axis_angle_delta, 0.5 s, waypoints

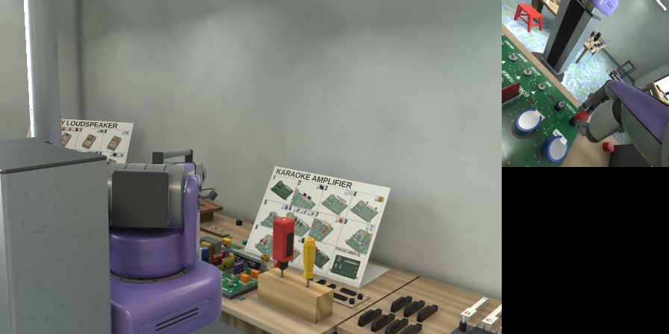R 483 460 66, 1 -1 -100, -98 -18 0, 13, tips 15 34 122, 24 61 123, 7 62 122, -8 29 64, -17 31 57. Base. Camera -525 -779 646, 72 67 -21, 68 -73 3

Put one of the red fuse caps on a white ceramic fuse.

position: 0.0 0.0 -0.8; gripper: 0.0; thumb: 0.1 1.4 -0.5; index: -0.1 -0.7 -0.2; middle: 0.0 -0.9 -0.4; ring: 0.0 0.0 -0.1; little: 0.1 0.0 0.2
base: 0.0 0.0 0.0
